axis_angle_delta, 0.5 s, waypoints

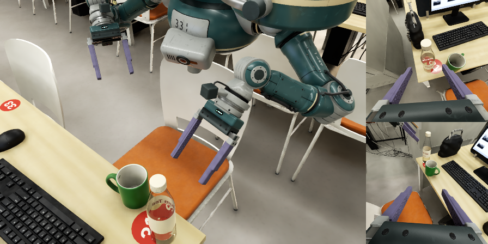R 296 -137 983, 40 65 -65, 86 -52 1, 80. L 407 226 957, 70 -13 -71, -18 -98 0, 80. Camera 721 473 1442, -57 -48 -67, -64 77 -1

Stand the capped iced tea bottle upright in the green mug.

right position: 0.0 0.0 0.0; rotation: 0.77 0.54 0.33 0.1
left position: 0.5 -0.2 -0.5; rotation: -0.13 -0.01 0.99 0.6
